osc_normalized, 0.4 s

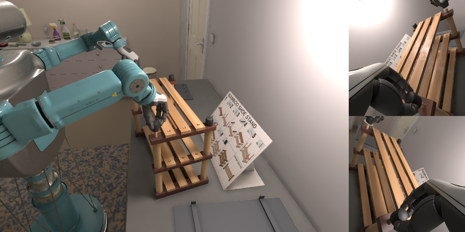R 604 -199 385, 0 0 -100, 61 79 0, 19, tips 16 25 125, 22 62 125, 4 58 125. L 491 219 385, 0 0 -100, -93 38 0, 20, tips 13 -28 125, 21 -64 126, 4 -62 125. Base. Camera 618 -739 767, 7 83 -55, 100 -8 0

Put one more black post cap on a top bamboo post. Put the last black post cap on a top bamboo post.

[0.000, 0.006, -0.027, 0.000, 0.000, 0.000, 0.92, 0.000, 0.000, 0.000, 0.000, 0.000, 0.000, 0.000, 0.000, 0.000, -0.005, -0.001, -0.028, 0.000, 0.000, 0.000, 0.90, 0.000, 0.000, 0.000, 0.000, 0.000, 0.000, 0.000, 0.000, 0.000, 0.000, 0.000, 0.000]
